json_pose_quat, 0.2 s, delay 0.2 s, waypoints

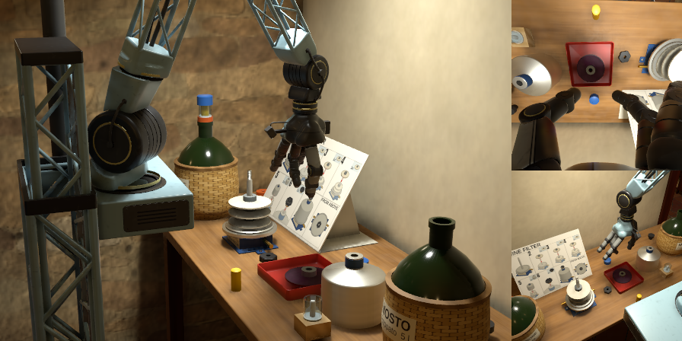R 492 37 253, 0 2 -100, -1 100 2, 55, tips 0 -40 176, 30 122 160, 0 38 178, -30 122 159. Camera -205 -1573 774, 32 91 -27, 94 -34 0
{"arm": {"position": [0.492, 0.037, 0.253], "rotation": [0.001, -0.004, 1.000, 0.009], "gripper": 0.055, "thumb": [0.000, -0.040, 0.176], "index": [0.030, 0.122, 0.160], "middle": [0.000, 0.038, 0.178], "ring": [-0.030, 0.122, 0.159]}}

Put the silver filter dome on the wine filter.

{"arm": {"position": [0.509, -0.072, 0.242], "rotation": [0.003, -0.004, 1.000, 0.004], "gripper": 0.056, "thumb": [0.000, -0.041, 0.176], "index": [0.030, 0.126, 0.155], "ring": [-0.030, 0.125, 0.156]}}
